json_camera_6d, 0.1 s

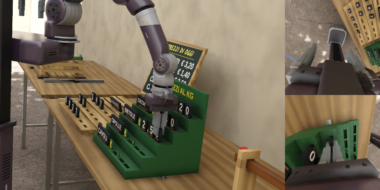R 53 118 1313, -9 97 22, -92 1 -40, 9. L -505 -365 1799, -10 97 22, 92 17 -34, 94. Base. Camera 545, 9 -97 -22
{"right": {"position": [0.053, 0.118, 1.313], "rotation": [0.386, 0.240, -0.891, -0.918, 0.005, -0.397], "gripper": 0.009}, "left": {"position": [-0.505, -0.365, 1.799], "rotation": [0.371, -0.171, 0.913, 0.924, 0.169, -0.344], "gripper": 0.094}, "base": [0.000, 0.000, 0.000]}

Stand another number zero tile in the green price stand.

{"right": {"position": [0.052, 0.122, 1.314], "rotation": [0.387, 0.238, -0.891, -0.918, 0.006, -0.397], "gripper": 0.000}, "left": {"position": [-0.504, -0.365, 1.799], "rotation": [0.371, -0.170, 0.913, 0.924, 0.169, -0.344], "gripper": 0.094}, "base": [0.000, 0.000, 0.000]}
